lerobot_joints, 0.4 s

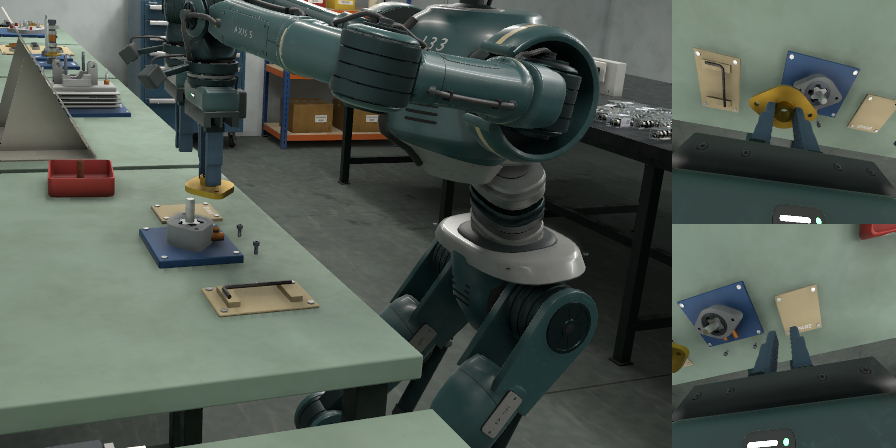R joints 111 39 -103 107 -75 86 -113, 432 -147 129, 1 0 -100, -4 -100 0, 18. L joints 99 24 -88 96 99 -95 73, 442 57 130, -1 1 -100, 0 -100 -1, 25. Torso joints 339. Base. Camera 735 1183 417, -38 -88 -29, -92 38 7
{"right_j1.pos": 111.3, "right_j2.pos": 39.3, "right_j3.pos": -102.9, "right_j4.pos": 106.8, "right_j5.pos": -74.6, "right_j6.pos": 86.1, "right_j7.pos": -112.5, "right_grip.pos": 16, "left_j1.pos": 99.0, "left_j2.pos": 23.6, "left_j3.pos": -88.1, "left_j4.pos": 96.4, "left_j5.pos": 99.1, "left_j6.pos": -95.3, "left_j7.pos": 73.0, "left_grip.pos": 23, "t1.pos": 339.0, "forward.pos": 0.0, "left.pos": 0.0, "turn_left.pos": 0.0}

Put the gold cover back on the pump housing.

{"right_j1.pos": 112.5, "right_j2.pos": 51.9, "right_j3.pos": -102.5, "right_j4.pos": 110.8, "right_j5.pos": -75.5, "right_j6.pos": 90.5, "right_j7.pos": -122.1, "right_grip.pos": 16, "left_j1.pos": 97.7, "left_j2.pos": 12.8, "left_j3.pos": -88.3, "left_j4.pos": 87.5, "left_j5.pos": 97.2, "left_j6.pos": -94.2, "left_j7.pos": 74.7, "left_grip.pos": 0, "t1.pos": 339.0, "forward.pos": -0.1, "left.pos": -0.1, "turn_left.pos": 0.0}
